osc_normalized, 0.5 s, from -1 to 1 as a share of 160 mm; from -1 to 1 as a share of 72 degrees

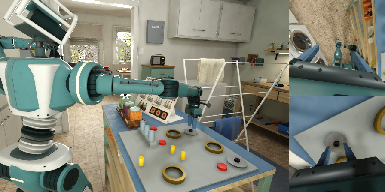R 405 -655 58, 0 0 -100, -90 -43 0, 42. L 352 221 288, 0 0 -100, 0 -100 0, 110. Base. Camera -549 -591 469, 94 23 -25, 25 -97 3

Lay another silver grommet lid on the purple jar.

[0.005, 0.001, -0.141, 0.000, 0.000, 0.000, 0.23, 0.000, 0.000, 0.000, 0.000, 0.000, 0.000, -1.00, 0.000, 0.000, 0.000]
